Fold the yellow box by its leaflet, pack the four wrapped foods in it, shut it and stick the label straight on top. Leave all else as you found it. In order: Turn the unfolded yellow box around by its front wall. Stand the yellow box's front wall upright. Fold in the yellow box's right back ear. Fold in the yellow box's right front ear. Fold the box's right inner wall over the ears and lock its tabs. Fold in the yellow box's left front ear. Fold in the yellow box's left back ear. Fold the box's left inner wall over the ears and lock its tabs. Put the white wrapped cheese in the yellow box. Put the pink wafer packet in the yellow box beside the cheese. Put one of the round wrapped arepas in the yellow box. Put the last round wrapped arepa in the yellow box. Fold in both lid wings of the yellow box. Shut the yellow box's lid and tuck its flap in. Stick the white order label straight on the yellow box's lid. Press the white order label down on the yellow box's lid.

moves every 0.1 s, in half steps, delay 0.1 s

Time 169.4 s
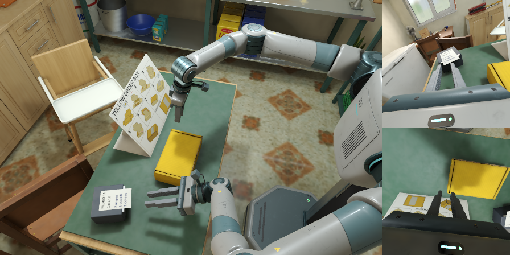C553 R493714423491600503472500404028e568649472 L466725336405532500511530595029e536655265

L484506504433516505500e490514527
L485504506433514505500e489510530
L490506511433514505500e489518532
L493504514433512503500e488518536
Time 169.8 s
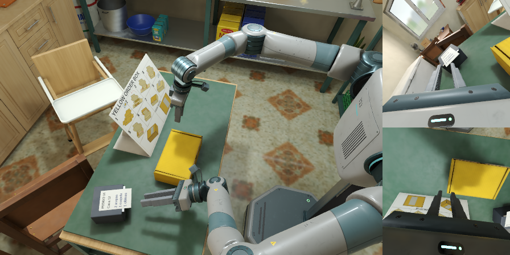C553 R493714423491600503472500404028e568649472 L463726336404529497517565574029e534657269

L496506517433512503500e489522538
L499504519433512503500e489518538
L501504520433512503500e491522537
L503504520433512503500e489514540
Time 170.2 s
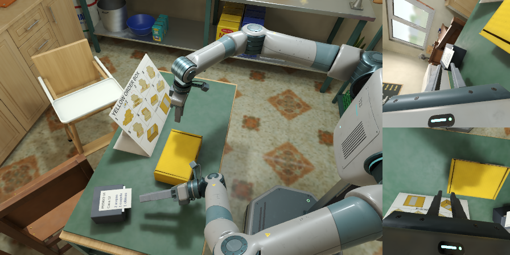C553 R493714423491600503472500404028e568649472 L463727339404526493520589541029e533660275

L503502522433512503500
L505502519436510502500
L504498516455506501500
hold
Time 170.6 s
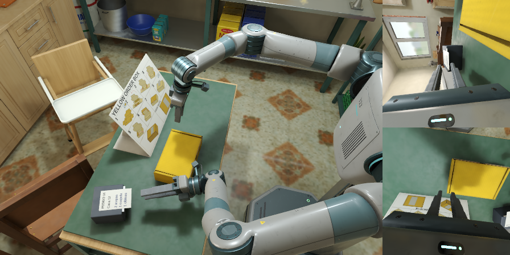C553 R493714423491600503472500404028e568649472 L463728342403521490521598505029e530660283

hold
hold
hold
hold
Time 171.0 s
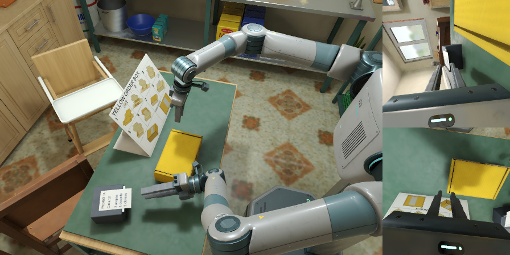C553 R493714423491600503472500404028e568649472 L463728343403521489521598502029e530659284

hold
hold
L504498499
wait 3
L475504498
L450510496
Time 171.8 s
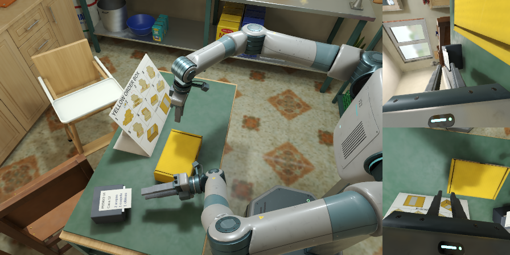C553 R493714423491600503472500404028e568649472 L463728343403521489521598502029e530660284

L435516496
L439516495500500500497
L450514496
L460510496
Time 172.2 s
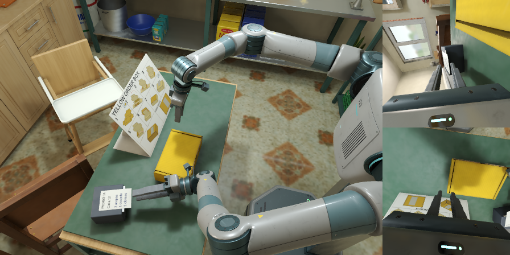C553 R493714423491600503472500404028e568649472 L452731342403521489521598502026e530661286

L475504498
hold
hold
hold
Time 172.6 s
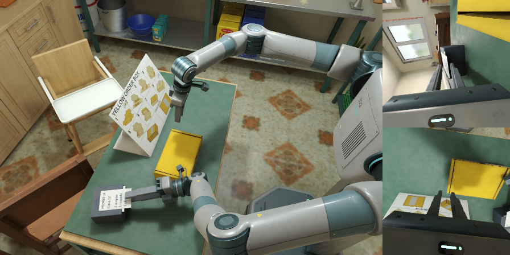C553 R493714423491600503472500404028e568649472 L448733341403521489521598503026e530662286

L504498501500500500474
hold
hold
hold
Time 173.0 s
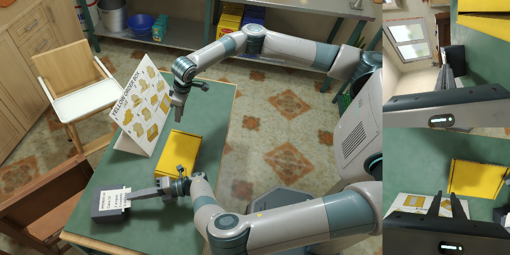C553 R493714423491600503472500404028e568649472 L448732341403521489521598502000e530662286

hold
hold
L504484501
L509466502
L517442502
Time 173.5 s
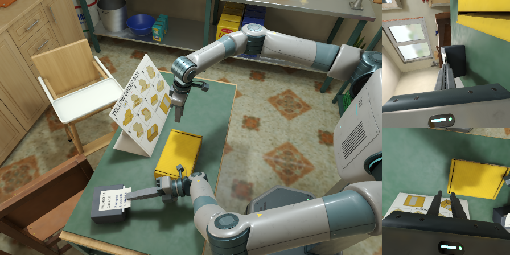C553 R493714423491600503472500404028e568649472 L448732341403521489521598502000e530660286

L528428503
L538410505
L549402514500502500500
L564422542499508496500
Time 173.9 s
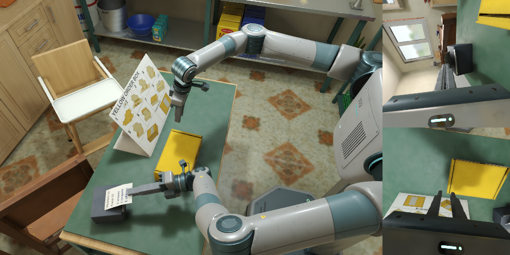C553 R493714423491600503472500404028e568649472 L452719342403521490521598503000e530651282

L575452570499514494500e493462520
L585484592498518490500
L589498601499520490500
L592504603499520488500
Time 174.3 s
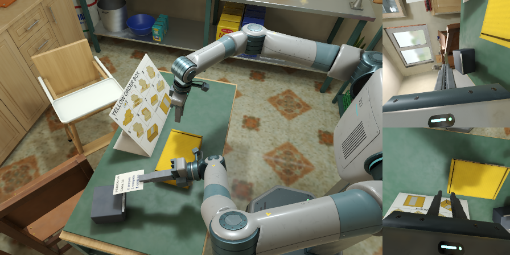C553 R493714423491600503472500404028e568649472 L465711353403525497525597500000e529646286

L591504601499522490500
L591504601499522488500
L589504601499522488500
L589500601499520488500
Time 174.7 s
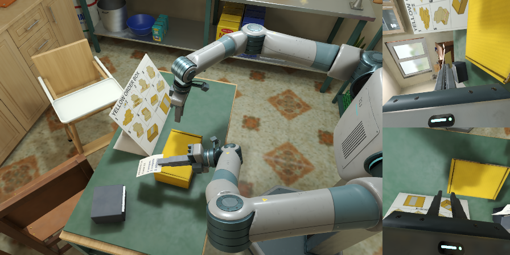C553 R493714423491600503472500404028e568649472 L480712371406532509532595496000e527646296

L589500601499520490500
L592498603499522490500
L588500593499520490500
L564498566500516492500
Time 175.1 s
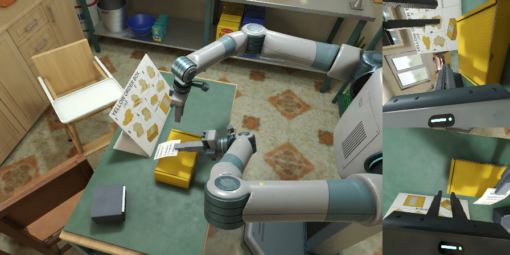C553 R493714423491600503472500404028e568649472 L496713388410538521537592491000e527646308

hold
hold
hold
L501498498
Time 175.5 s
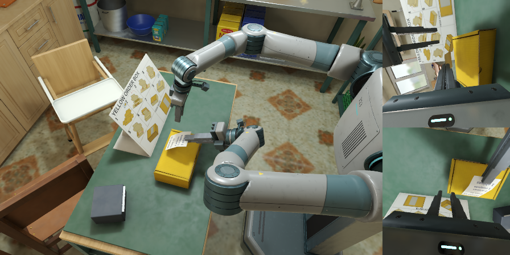C553 R493714423491600503472500404028e568649472 L502713395412541525539591489000e527646311

hold
hold
L504514501
L506528500
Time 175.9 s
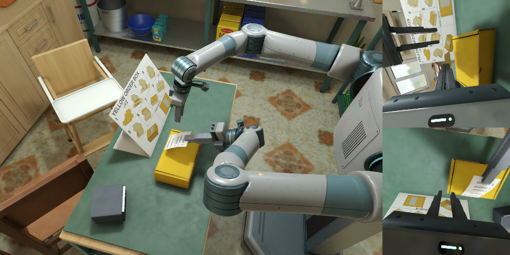C553 R493714423491600503472500404028e568649472 L502713395412541525539591489000e527646311

L508540500
L510542499
L512540499
L516540496
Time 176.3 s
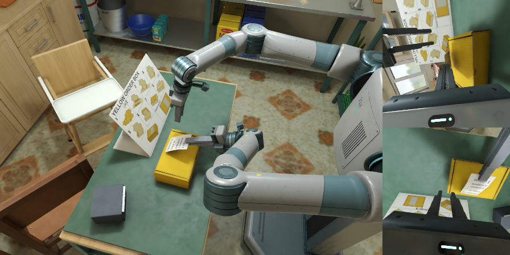C553 R493714423491600503472500404028e568649472 L503719395412541525539591489000e527652313

L517540496
L519540495
L521540495
L521536493
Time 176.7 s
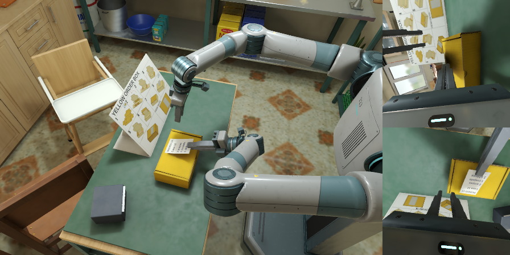C553 R493714423491600503472500404028e568649472 L505727394412541525539591489000e527657314

L515526494
hold
hold
hold
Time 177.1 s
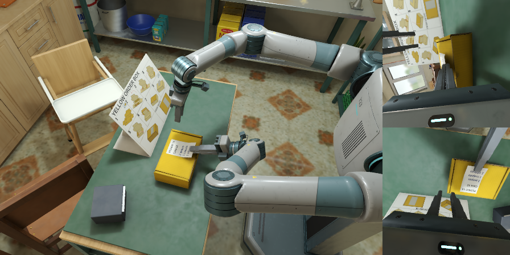C553 R493714423491600503472500404028e568649472 L507731393412540525539591489000e528660315

hold
hold
L504490499498500500514
L506484499
L521482495
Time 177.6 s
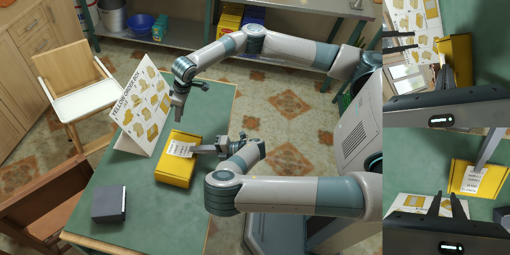C553 R493714423491600503472500404028e568649472 L507730393412540525539591489000e528660315

L535484485500500500500
L538476464
R502500493 L526462440500500500514
R494514467 L503444415
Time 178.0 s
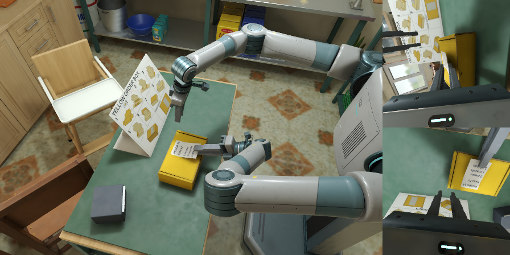C553 R493714423491600503472500404028e568649472 L513726389412541525539591489019e527658312

R483532434 L483436401500498500514
R475546409 L463432394
R473548402 L451432395500498500513
R475550407e468528405 L445432398
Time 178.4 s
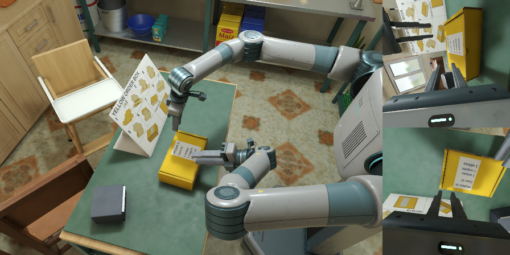C553 R490721411492600503472501404028e563653461 L507716371412541525539591489046e528646293

R479550419e474528412 L444432401500500500514
R486548446e484522438 L444434401
R495544470e493526463 L447436406
R500542492 L465456435
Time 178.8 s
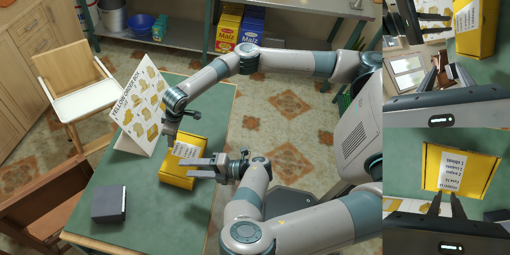C553 R486730399492600503472501404028e560657449 L497705354412541525540591489060e535633268

R502536500 L484474469
R501526504
R503508503
R503486503
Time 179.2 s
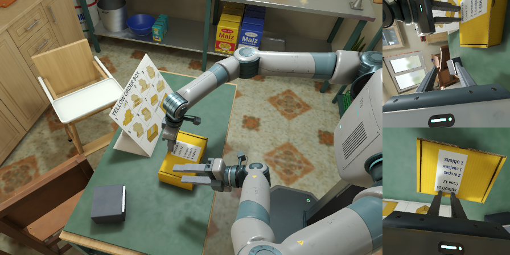C553 R486734399491600503472500404028e560660449 L495701350412541525539591489060e538630262

R507468502
R530460495
R554468486
R559496487
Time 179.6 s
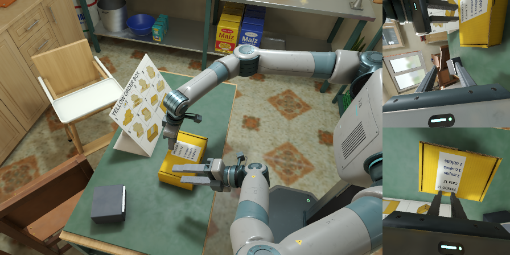C553 R490729398491600503472500404028e561658452 L495702350412541525540591489060e538630262

R547518490
R526534496
R512536497
R504524499e500512494
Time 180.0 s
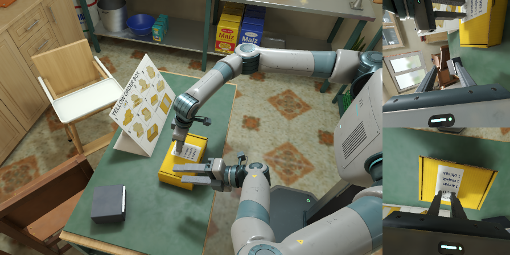C553 R495733397491600503472500404028e562661455 L495702350412541525540591489060e538630262

R502506501e499502494
R502484501e497486497
R508466500
R529458493
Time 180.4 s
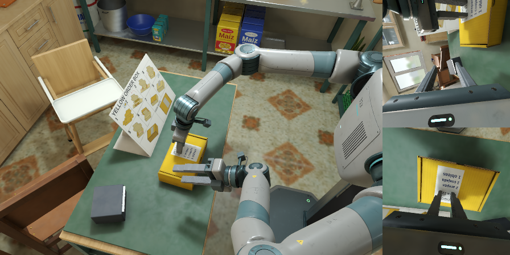C553 R495732396491600503472500404028e562659455 L495702350412541525540591489060e538631262

R556470486
R560496485
R549518490
R526534496
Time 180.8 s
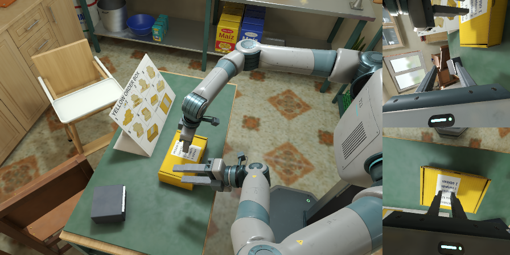C553 R504730394491600503472500404028e563659459 L495702350412541525539591489060e538630262

R512536499
R504526501
hold
hold
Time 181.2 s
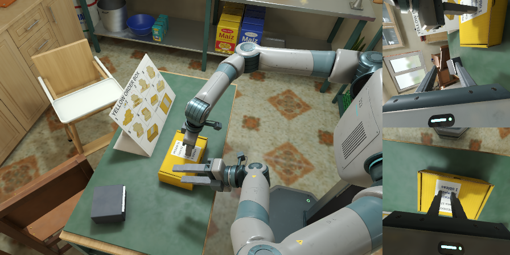C553 R505734394491600503472500404028e563661459 L495702350412541525540591489060e538630262

hold
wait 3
R502466501
R505430505500500500508
R508400523e501444520
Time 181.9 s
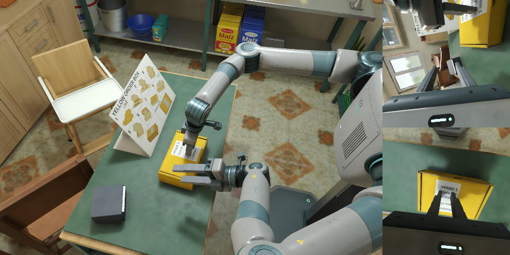C553 R505732394491600503472500404028e563659459 L495702350412541525540591489060e538631262

R518402545500500500512e510440541
R524416572
R531432589500500500511
R531442599
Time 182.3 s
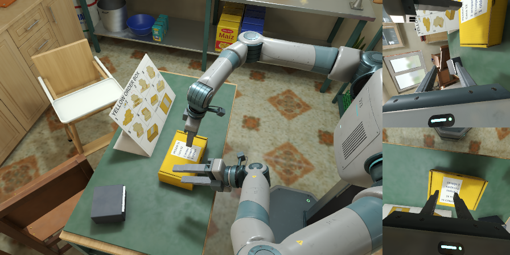C553 R508717402491600503472500404058e566650469 L495702350412541525540591489060e538631262

R531446599500500500512
R533448599
R532450593
R523464566
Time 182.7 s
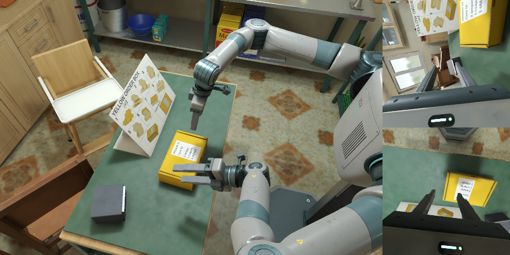C553 R513707419490600503472500404071e575646484 L495702350412541525540591489060e538631262

hold
R504494509
hold
hold
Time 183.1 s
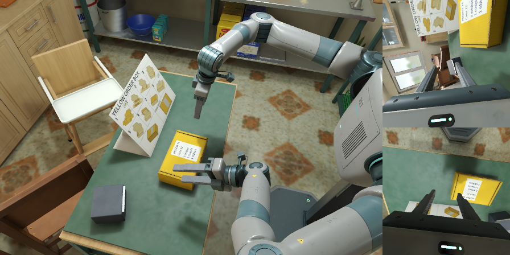C553 R515704425491600503472500404071e577645487 L495702350412541525540591489060e538631262

hold
hold
hold
hold
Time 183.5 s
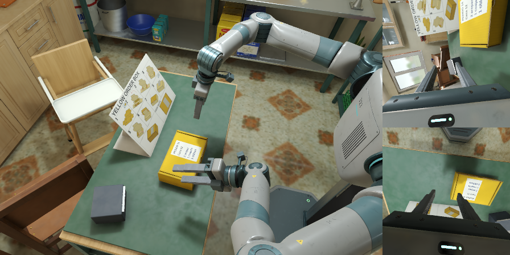C553 R515704425491600503472500404071e577645487 L495702350412541525540591489060e538631262

hold
hold
hold
hold
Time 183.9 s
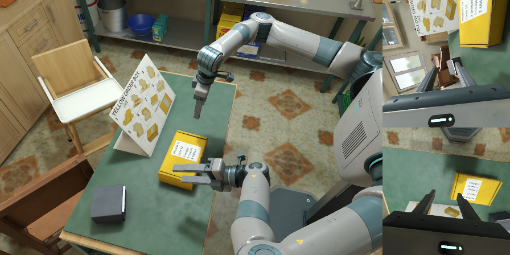C553 R515704425491600503472500404071e577645487 L495702350412541525540591489060e538631262

hold
hold
hold
hold
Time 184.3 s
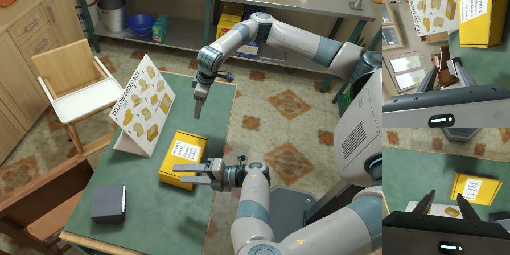C553 R515704425491600503472500404071e577645487 L495702350412541525540591489060e538631262

done
